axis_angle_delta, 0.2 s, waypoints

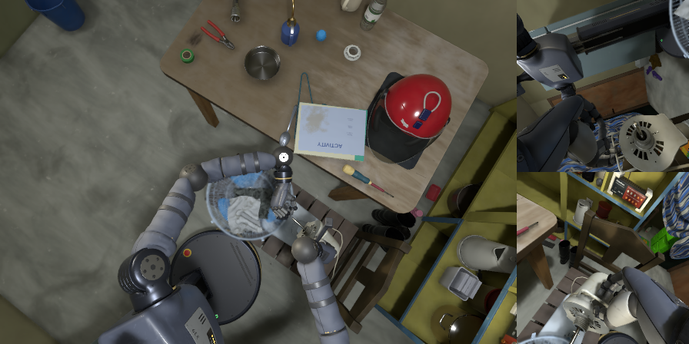R 549 36 893, 8 23 -97, 46 -87 -17, 18, tips 15 32 125, 21 66 125, 6 64 125, -12 60 121, -28 64 109. L 500 156 890, 22 -91 -35, 96 27 -11, 0, tips 17 -39 106, 19 -51 107, 7 -44 68, -10 -41 60, -21 -41 55. Camera 413 237 1897, 5 12 -99, 89 -45 -1

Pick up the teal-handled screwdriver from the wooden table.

right position: -0.2 -0.4 1.7; rotation: 0.13 -0.15 0.98 0.5; gripper: 3.1; thumb: 0.0 -0.9 0.0; index: 0.0 0.5 0.0; middle: -0.1 0.8 0.1; ring: 0.0 1.0 0.0; little: 0.1 0.9 0.0
left position: 0.0 0.0 0.0; rotation: -0.23 0.77 -0.60 0.1; thumb: 0.1 -0.2 -0.1; index: 0.0 0.2 -0.1; middle: 0.0 0.0 0.0; ring: 0.0 -0.1 -0.1; little: 0.0 0.0 -0.1
